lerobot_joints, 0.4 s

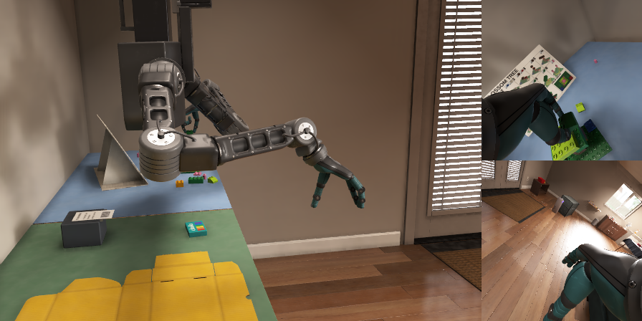R joints 0 65 -6 114 48 -61 28, 506 -407 927, 0 0 -100, 100 0 0, 96, tips 15 -12 123, 21 106 124, 4 106 125, -13 107 122. L joints 43 7 86 117 -84 -100 54, 52 634 960, -1 -5 -100, 100 -3 -1, 15, tips 15 -26 124, 15 -67 125, 6 -45 63, -10 -43 56. Torso joints 456. Base. Camera 211 -1576 1334, 4 97 -23, 100 -4 -3
{"right_j1.pos": -0.4, "right_j2.pos": 64.7, "right_j3.pos": -6.1, "right_j4.pos": 113.9, "right_j5.pos": 47.9, "right_j6.pos": -61.0, "right_j7.pos": 27.8, "right_grip.pos": 100, "right_thumb_x.pos": 15.0, "right_thumb_y.pos": -12.0, "right_thumb_z.pos": 123.1, "right_index_x.pos": 21.1, "right_index_y.pos": 105.7, "right_index_z.pos": 124.2, "right_middle_x.pos": 4.0, "right_middle_y.pos": 106.3, "right_middle_z.pos": 125.3, "right_ring_x.pos": -12.5, "right_ring_y.pos": 106.7, "right_ring_z.pos": 121.6, "left_j1.pos": 42.5, "left_j2.pos": 6.9, "left_j3.pos": 86.3, "left_j4.pos": 116.7, "left_j5.pos": -83.9, "left_j6.pos": -99.9, "left_j7.pos": 53.8, "left_grip.pos": 16, "left_thumb_x.pos": 14.8, "left_thumb_y.pos": -25.8, "left_thumb_z.pos": 124.3, "left_index_x.pos": 14.7, "left_index_y.pos": -67.0, "left_index_z.pos": 125.2, "left_middle_x.pos": 6.4, "left_middle_y.pos": -44.5, "left_middle_z.pos": 62.7, "left_ring_x.pos": -9.8, "left_ring_y.pos": -42.7, "left_ring_z.pos": 56.2, "t1.pos": 455.9, "forward.pos": 0.0, "left.pos": 0.0, "turn_left.pos": 0.0}

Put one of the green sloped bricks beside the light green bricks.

{"right_j1.pos": -0.5, "right_j2.pos": 64.8, "right_j3.pos": -6.0, "right_j4.pos": 113.9, "right_j5.pos": 48.1, "right_j6.pos": -61.0, "right_j7.pos": 27.7, "right_grip.pos": 100, "right_thumb_x.pos": 14.9, "right_thumb_y.pos": -12.0, "right_thumb_z.pos": 123.1, "right_index_x.pos": 21.1, "right_index_y.pos": 105.6, "right_index_z.pos": 124.3, "right_middle_x.pos": 3.9, "right_middle_y.pos": 106.3, "right_middle_z.pos": 125.3, "right_ring_x.pos": -12.6, "right_ring_y.pos": 106.7, "right_ring_z.pos": 121.6, "left_j1.pos": 51.3, "left_j2.pos": 12.2, "left_j3.pos": 92.9, "left_j4.pos": 106.0, "left_j5.pos": -95.4, "left_j6.pos": -96.9, "left_j7.pos": 50.3, "left_grip.pos": 0, "left_thumb_x.pos": 15.9, "left_thumb_y.pos": -40.7, "left_thumb_z.pos": 120.3, "left_index_x.pos": 16.6, "left_index_y.pos": -53.3, "left_index_z.pos": 121.4, "left_middle_x.pos": 6.4, "left_middle_y.pos": -44.5, "left_middle_z.pos": 62.6, "left_ring_x.pos": -9.8, "left_ring_y.pos": -42.7, "left_ring_z.pos": 56.1, "t1.pos": 455.4, "forward.pos": 0.0, "left.pos": -0.1, "turn_left.pos": 0.0}
